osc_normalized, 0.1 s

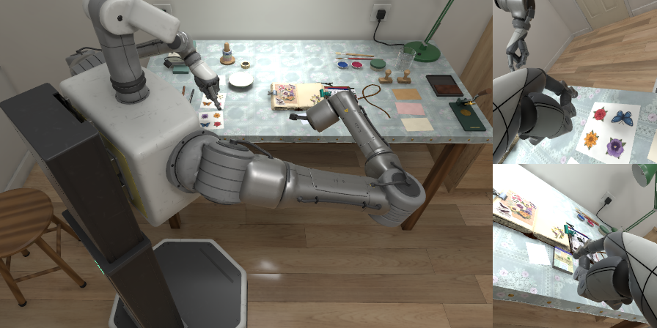R 641 -99 821, 20 9 -98, 89 39 22, 0, tips 27 86 102, 31 119 131, 6 43 70, -11 40 63. L 464 291 820, 2 -14 -99, -10 98 -14, 0, tips 27 -85 102, 30 -114 134, 6 -44 70, -10 -41 64. Camera -190 -584 1666, 46 48 -75, 71 -70 0

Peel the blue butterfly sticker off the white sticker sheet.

[0.041, 0.095, -0.043, 0.000, -0.003, 0.043, 1.00, 0.000, 0.000, 0.000, 0.000, 0.000, 0.000, 0.000, 0.000, 0.000, 0.000, 0.000, 0.000, -0.021, 0.072, -0.052, -0.012, 0.004, 0.019, 1.00, 0.000, 0.000, 0.000, 0.000, 0.000, 0.000, 0.000, 0.000, 0.000, 0.000, 0.000, 0.000]
